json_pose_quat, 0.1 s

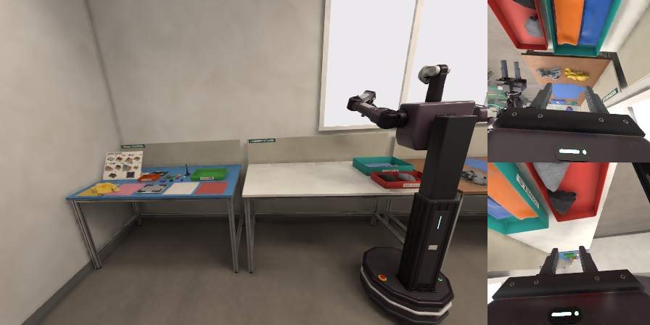R 330 -161 1118, 8 76 -64, -99 11 0, 40. L 588 -26 1285, -2 -61 -79, 100 -4 0, 64. Base. Camera -1244 996 1512, 95 11 -29, 9 -99 -6
{"right": {"position": [0.330, -0.161, 1.118], "rotation": [0.313, -0.606, 0.674, 0.282], "gripper": 0.040}, "left": {"position": [0.588, -0.026, 1.285], "rotation": [0.225, 0.682, 0.655, -0.233], "gripper": 0.064}, "base": [0.000, 0.000, 0.000]}

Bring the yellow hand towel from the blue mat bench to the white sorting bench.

{"base": [-0.047, 0.000, 0.000]}
